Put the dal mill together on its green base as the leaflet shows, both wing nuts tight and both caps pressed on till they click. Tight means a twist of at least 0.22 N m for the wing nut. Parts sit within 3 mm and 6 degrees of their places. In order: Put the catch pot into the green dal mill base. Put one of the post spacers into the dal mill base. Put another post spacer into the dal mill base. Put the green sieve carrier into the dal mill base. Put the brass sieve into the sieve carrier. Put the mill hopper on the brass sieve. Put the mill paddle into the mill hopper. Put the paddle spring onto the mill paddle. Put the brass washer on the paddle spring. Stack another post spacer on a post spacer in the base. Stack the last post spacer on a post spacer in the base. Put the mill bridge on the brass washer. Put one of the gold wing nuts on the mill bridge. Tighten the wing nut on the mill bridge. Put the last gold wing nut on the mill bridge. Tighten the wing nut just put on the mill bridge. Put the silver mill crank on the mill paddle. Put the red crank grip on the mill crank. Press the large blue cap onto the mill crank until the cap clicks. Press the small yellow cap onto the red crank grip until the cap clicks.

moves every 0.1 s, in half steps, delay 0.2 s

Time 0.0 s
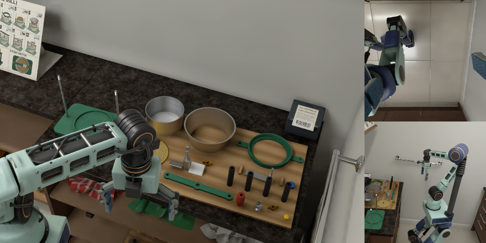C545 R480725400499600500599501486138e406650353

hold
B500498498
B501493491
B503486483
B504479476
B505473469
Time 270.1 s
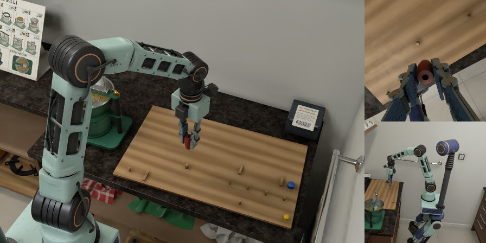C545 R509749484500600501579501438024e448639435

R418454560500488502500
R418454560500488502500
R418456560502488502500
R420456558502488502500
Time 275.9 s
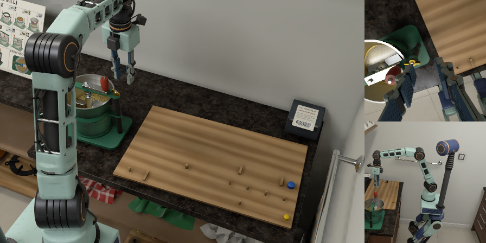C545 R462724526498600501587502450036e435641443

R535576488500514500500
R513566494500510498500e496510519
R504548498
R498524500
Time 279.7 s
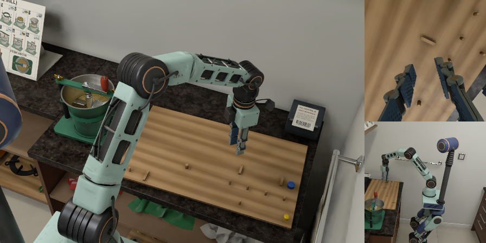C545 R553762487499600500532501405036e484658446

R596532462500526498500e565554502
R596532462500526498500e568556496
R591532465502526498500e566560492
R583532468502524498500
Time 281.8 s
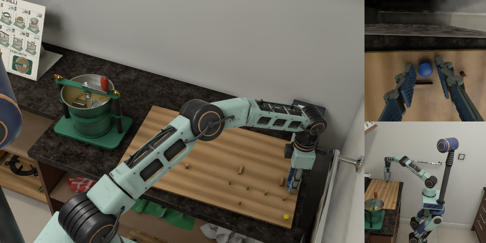C545 R597787471500600500489500401036e517691445

hold
hold
hold
hold
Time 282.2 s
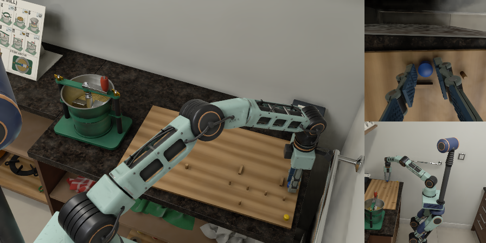C545 R597787471500600500489500401027e517691445

hold
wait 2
R492480503500498500500
R479460509500496500500
R450448520500488500500
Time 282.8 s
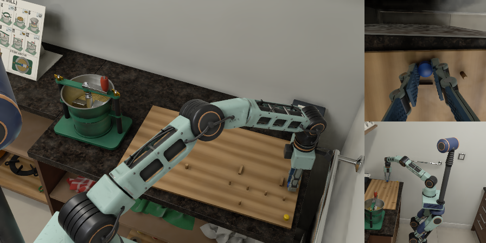C545 R597787471500600500489500401023e517691445

R425450529498482502500
R412450537498480500500
R408452539498480500500
R406456537498480502500
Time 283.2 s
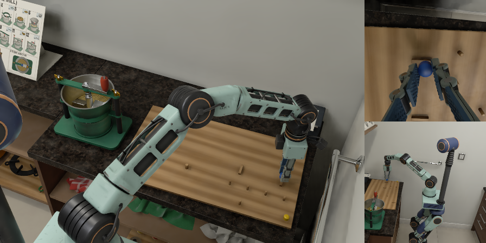C545 R587777475500600501497501400023e508679447

R406458537498478502500
R406458539498478502500e432454502
R404458540500480502500e434456500
R404460540500480502500
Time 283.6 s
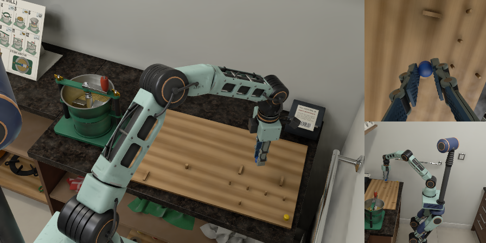C545 R567767483501600500513500401023e492665448

R406460539498480502500
R406460539498480502500
R408462539498480502500
R406460539500478502500
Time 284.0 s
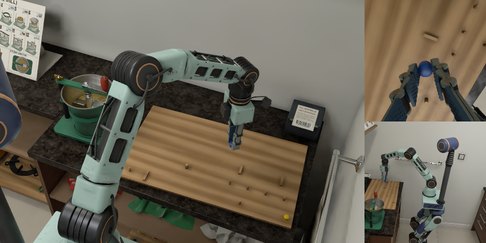C545 R545758492501600500529500404023e477655446

R404460540500478502500
R404460540500480500500
R404460540500480500500
R406462537498478502500
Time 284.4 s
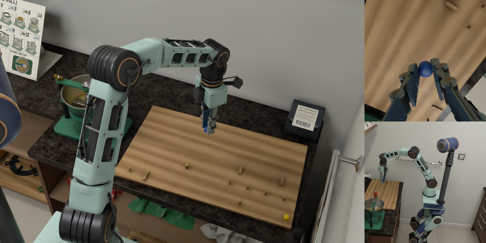C545 R525749500500600500544500410023e466648442

R406460539498480502500
R404460542500480502500
R404462540500480500500
R406460537500478500500
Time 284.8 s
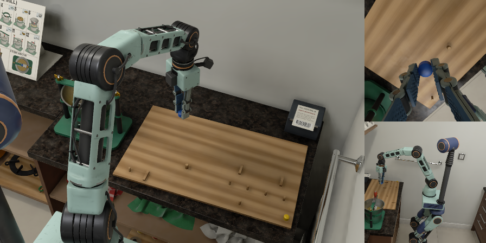C545 R504741508500600500557500418023e458645438

R404460540500478502500
R406462539500480502500
R406462539500480502500
R406462539500480502500
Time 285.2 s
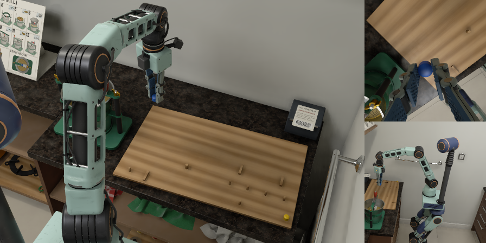C545 R482732517500600500570500429023e452644437

R404464540500480500500e468514520
R402468540500480500500
R402474540500480500500
R402480540500478502500
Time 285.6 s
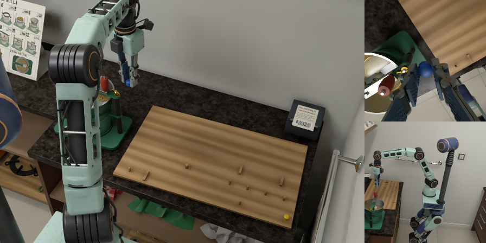C545 R462723525500600500580500440023e446646439

R402492540500478502500
R406512537500480502500
R417532534500482502500
R447546524500486502500
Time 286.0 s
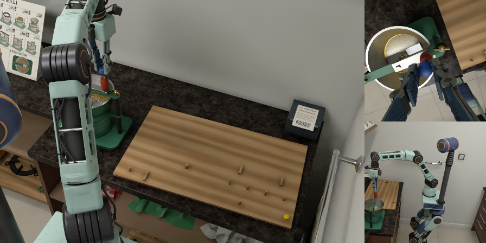C545 R440719534500600500589500454023e440651447

R471550513502490500500
R488538503
R496524500
hold
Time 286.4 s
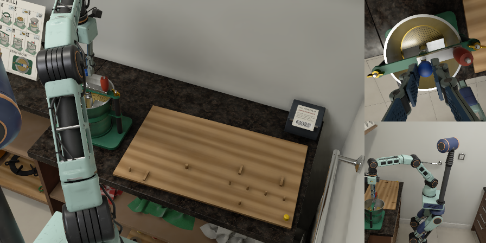C545 R427728539500600499593500464023e435657452

R502504500
hold
hold
hold
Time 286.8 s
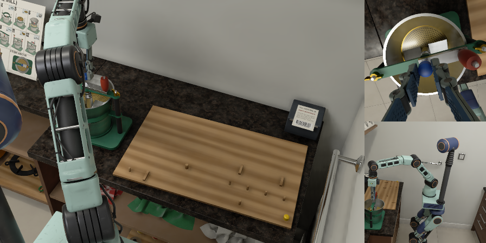C545 R426731539500600500593500464023e434657452

R500504500
R500508498
R498510498498500500500
R498510498
R500510498
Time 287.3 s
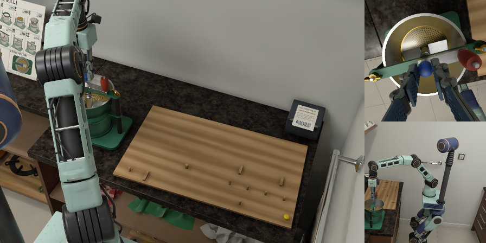C545 R427732539500600500593500464023e434657452

R500510498
R500510498
R500510500
R500510500
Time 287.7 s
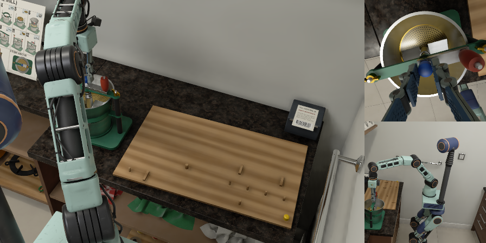C545 R426734539500600499593500464023e434657452

R500510500
R500510500
R500508500
R500510500
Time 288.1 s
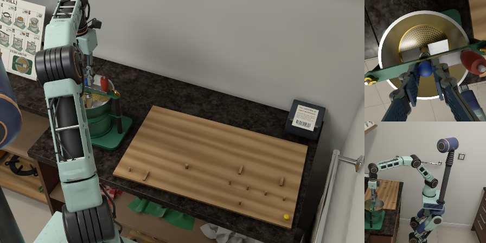C545 R426736539500600499593500464023e434657452

R500514500
R500518500
R500520500
hold
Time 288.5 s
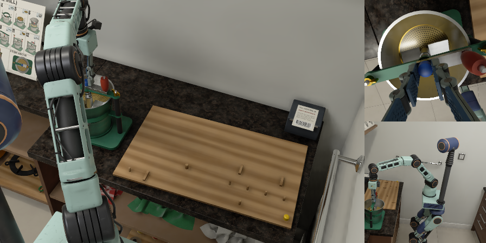C545 R426737539500600500593500464023e434657452

R500502502500500500500
R500502502498500500500
hold
hold
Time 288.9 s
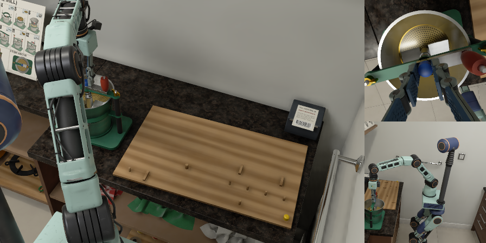C545 R426737539500600500593500464023e434657452

hold
hold
R500502500500500500515
R498502500500500500512
hold
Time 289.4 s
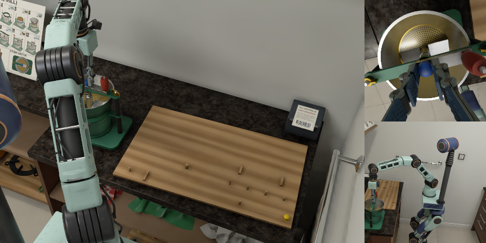C545 R426737539500600499593500464023e434657452

R500500500
hold
R500484500
R500460500
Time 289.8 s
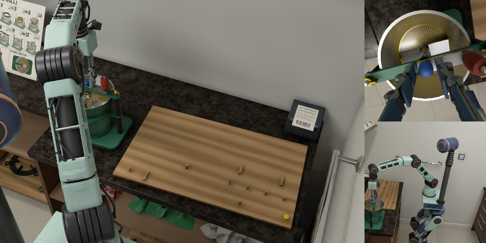C545 R426737539500600499593500464035e434657452

R507430495
R517410490
R538414477
R562440462498500500495
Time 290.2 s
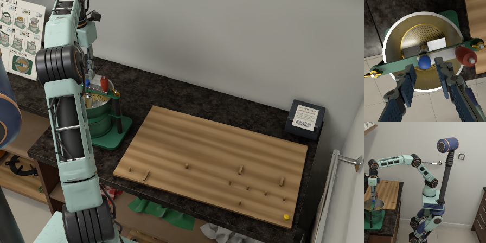C545 R427726538500600499593500464035e435656451

R581474450
R588506445
R590528445
R588534445
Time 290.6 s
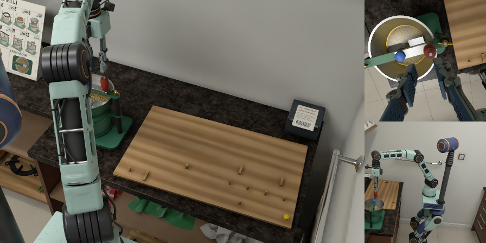C545 R441716529499600499593500464030e441649444

R588536445500500498500
R588534445
R588536445
R590536445
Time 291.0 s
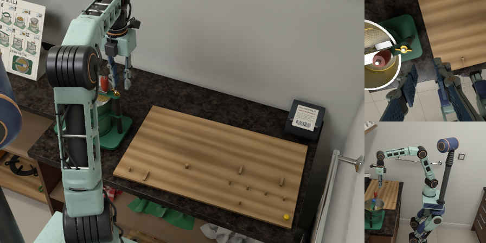C545 R461724518500600500593500464030e447642433

R588534445
R586534445
R588536445
R588534445
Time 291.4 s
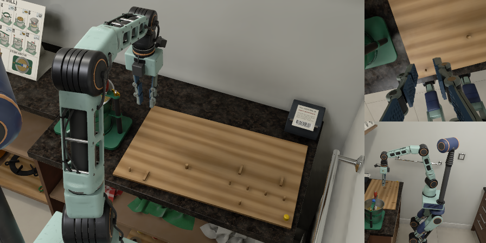C545 R481731505500600500593500464030e453639426

R588534445
R588536445
R588536445e519504508
R588536445
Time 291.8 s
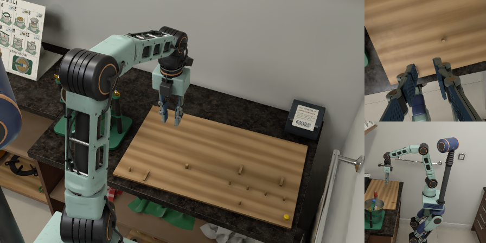C545 R500739494499600500593501464030e458638423

R586536445
R588536445
R590536445
R588536443
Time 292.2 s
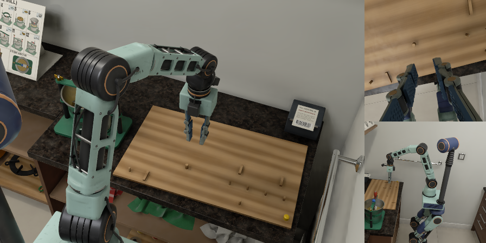C545 R519747482499600500593500464030e463639425

R588534445
R588534445
R590536445
R588536445
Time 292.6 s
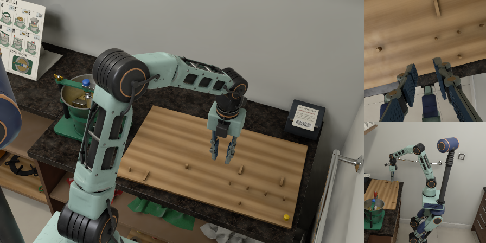C545 R539755470499600500593501464030e473642428

R586536445500498498500
R586536445
R588536445
R588536445
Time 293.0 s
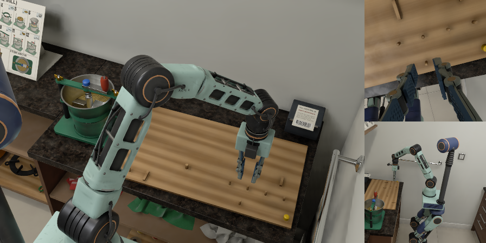C545 R558763458499600500594501465030e486648431

R584536446e563546503
R579538450e561546501
R566538460
R551536468
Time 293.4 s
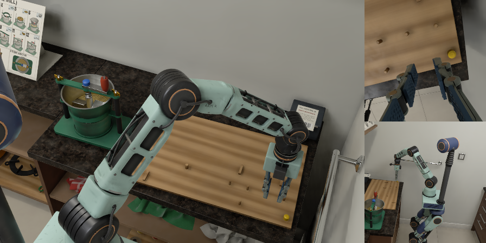C545 R577771446499600500594501465030e500658431

R532528480
R517520490
R506512497
hold
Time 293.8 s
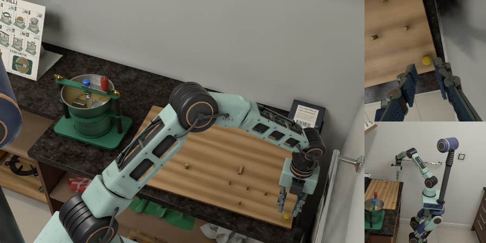C545 R587778440500600500594500465030e510666430

hold
hold
R500516502
R500532504
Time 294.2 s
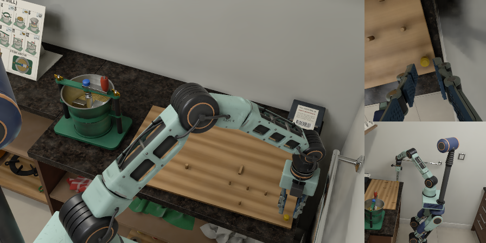C545 R587779440500600500594500465030e511666430

R500534504
R500528502
R500518500
R500512500
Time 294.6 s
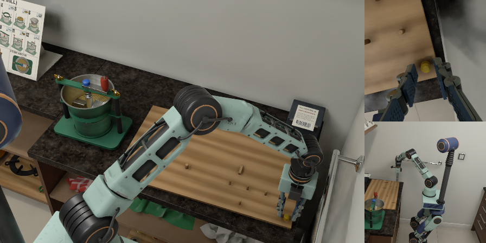C545 R587785441500600500594500465030e513669431

hold
hold
R500500500500500500470
hold
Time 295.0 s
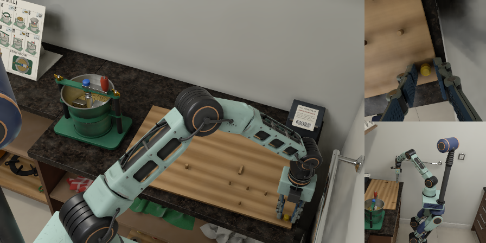C545 R587787441500600500594500465030e514670431

hold
hold
hold
hold
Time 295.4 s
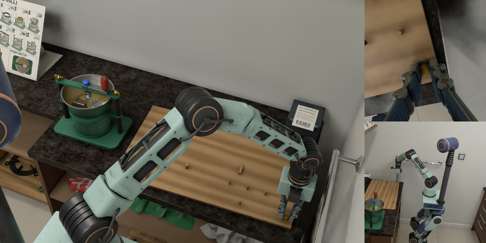C545 R587787441500600500594500465016e514670431

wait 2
R494480503
R483460510
R459450527
R436452542
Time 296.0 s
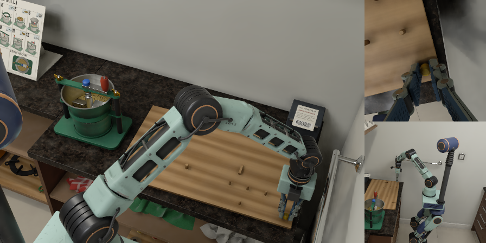C545 R587784441501600500594500465016e513669431

R422454552498500502500
R420456552
R420458554
R418460554
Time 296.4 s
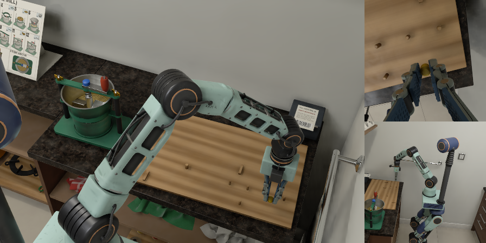C545 R572774450501600500594499465016e501659433

R416462554
R418462554
R418462554e441474499
R418462554e443478497
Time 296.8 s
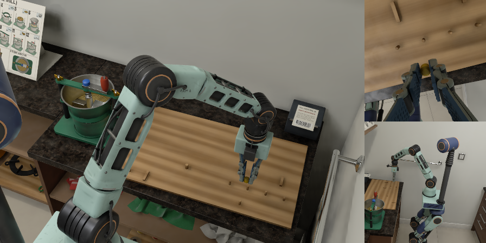C545 R554765462500600500594499465016e487650433

R418462554500500502500
R418462554
R418464554
R418464554500500504500
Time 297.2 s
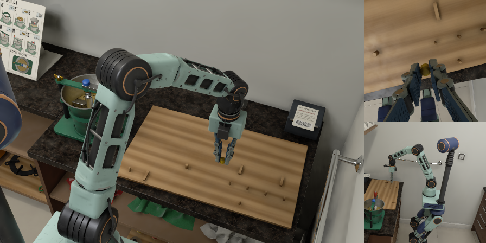C545 R536757474500600500594500465016e474644431

R418462554
R418462556
R416462556
R418464554
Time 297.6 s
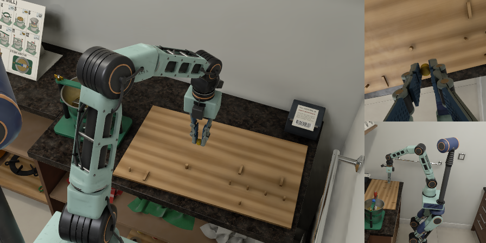C545 R517748486499600500594501465016e465641428

R416464554
R416464554
R418462554
R418462554502500502500
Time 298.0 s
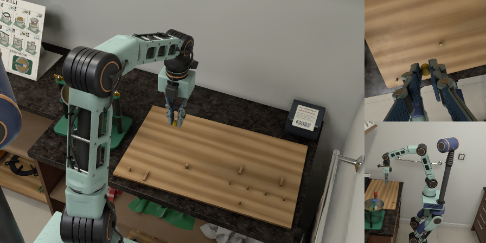C545 R499740497499600499594501465016e459639427

R418464554
R416464556
R416464554
R416466554e473514527
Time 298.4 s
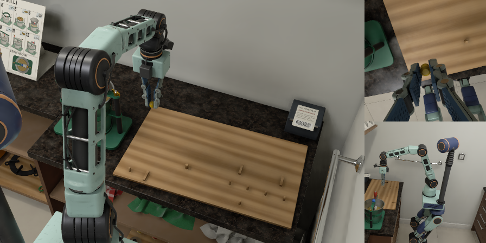C545 R481732509499600500594501465016e454640428

R418466554e472516532
R416468556500502502500
R420472554
R427476549
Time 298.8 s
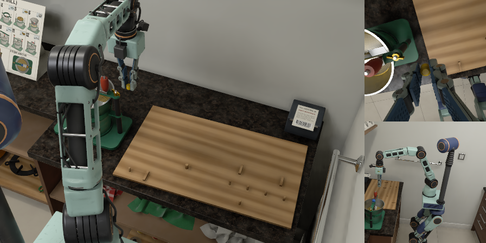C545 R462724521498600500594501465016e448643434

R438482540
R451490530
R468500520
R483506512
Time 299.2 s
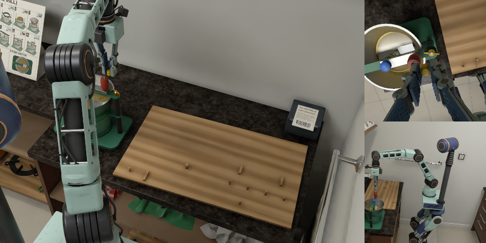C545 R447719531498600500593502464016e443648443

hold
hold
hold
hold
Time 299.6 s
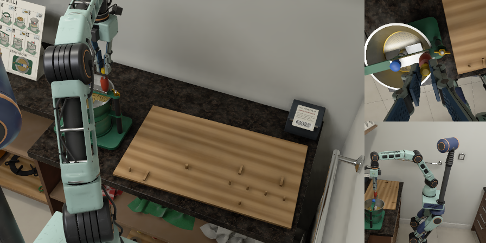C545 R444720533498600500593502464016e442650445

hold
R500502500
R500506498
R498508498
R498508498
R498508498
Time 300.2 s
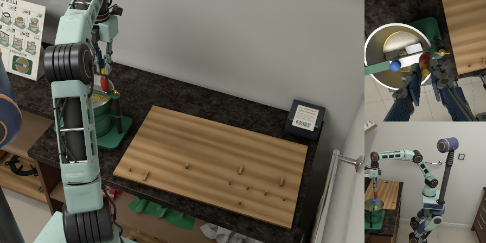C545 R444720533498600500593502464016e442650445

R498508498502500500500
R500508498
R500508498
R500508500
